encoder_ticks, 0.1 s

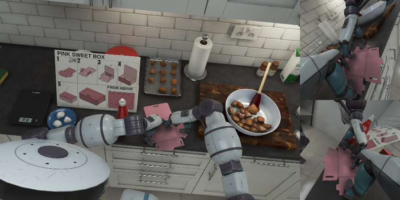R joints 55 49 -34 93 95 -81 -65, 659 -274 912, 1 8 -100, 1 100 8, 24, tips 24 27 133, 25 89 135, 8 54 93. L joints 65 17 -66 111 20 -82 49, 613 -167 913, 6 -4 -100, -90 44 -8, 26, tips 24 -26 133, 24 -91 136, 8 -54 93. Torso joints 507. Camera -104 -209 2121, 60 7 -79, 20 -98 7
2675,2603,1663,3103,3129,1121,1306,24,24,27,133,25,89,135,8,54,93,2784,2243,1292,3313,2275,1117,2605,26,24,-26,133,24,-91,136,8,-54,93,507

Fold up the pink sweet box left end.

2682,2596,1659,3091,3125,1121,1312,27,23,25,134,24,91,134,9,54,93,2780,2241,1282,3318,2261,1119,2604,28,26,-23,135,25,-88,135,8,-54,93,507
